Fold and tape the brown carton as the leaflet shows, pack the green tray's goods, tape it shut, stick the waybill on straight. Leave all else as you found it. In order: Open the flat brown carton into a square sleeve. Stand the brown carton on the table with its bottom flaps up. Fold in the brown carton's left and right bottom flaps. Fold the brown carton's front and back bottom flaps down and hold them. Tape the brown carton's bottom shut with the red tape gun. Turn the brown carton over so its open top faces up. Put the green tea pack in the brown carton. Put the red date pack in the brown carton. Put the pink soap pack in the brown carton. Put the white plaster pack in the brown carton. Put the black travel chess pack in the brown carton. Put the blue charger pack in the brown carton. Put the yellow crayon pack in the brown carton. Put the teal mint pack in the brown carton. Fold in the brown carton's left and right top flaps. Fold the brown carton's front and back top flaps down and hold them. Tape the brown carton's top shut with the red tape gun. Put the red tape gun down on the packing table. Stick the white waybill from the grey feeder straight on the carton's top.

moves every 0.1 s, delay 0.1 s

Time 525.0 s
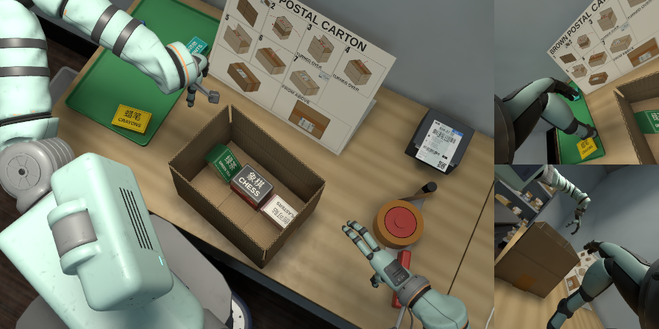C569 R555761302460581542454442567080t513469588i518610590m504611591e555738204 L470746389493599487481486403067t513501605i517421605m503421605e400678394

L477515532501483503500
L479516531501482503500
L479517529500482503500
L480518528500482502500
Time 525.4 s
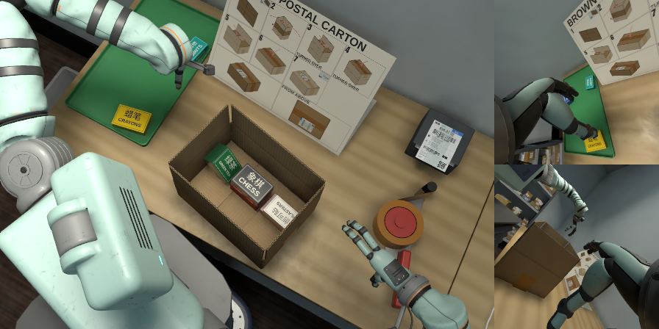C569 R555761302460581542454442567080t513469588i518610590m504611591e555738204 L460754403492599485509485401067t513501605i517421605m503421605e395682395

L480518528501482502500
L480518529501482502500
L480517529501482502500
L480518528500482503500
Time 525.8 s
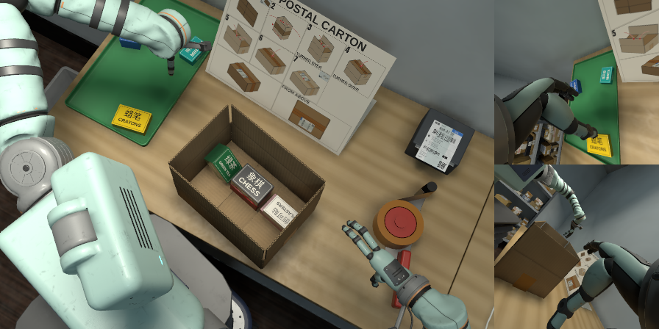C569 R555761302460581542454443567080t513469588i518610590m504611591e555738204 L451762415494598483536486408067t513501605i517421605m503421605e393686396

L481518528500482503500
L481517528501482502500
L480517528501482502500
L480518528500482502500
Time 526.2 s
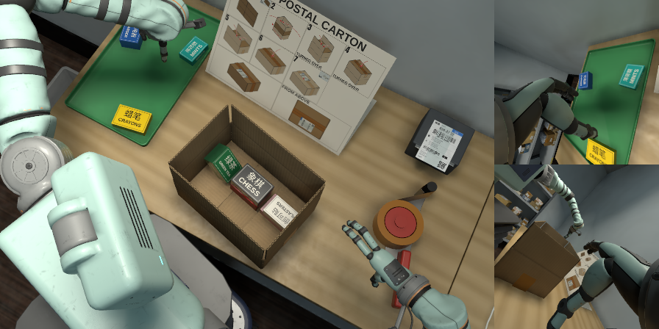C569 R555761302460581542454443567080t513469588i518610590m504611591e555738204 L442771428495598481561488422067t513501605i517421605m503421605e395690398

L481518528500482502500
L480517528501482502500
L480517528501482502500
L481518528501482502500
